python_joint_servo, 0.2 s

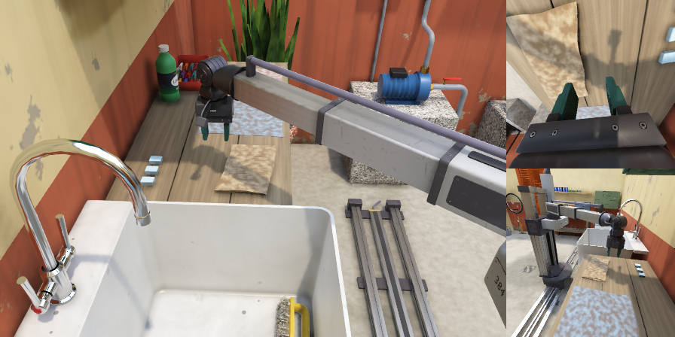R joints 40 228 225 0 -90 -130, 706 -546 921, 0 0 -100, 100 0 0, 47. Torso joints 634. Base. Camera 550 457 1559, 4 -80 -60, -100 -5 0
arm.servo_j([0.694, 0.228, 0.225, 0.001, -1.567, -2.264])
arm.gripper.move(0.047)
torso.move(0.634)
base.move(0.000, 0.000, 0.000)

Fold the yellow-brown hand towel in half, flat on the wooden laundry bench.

finish()
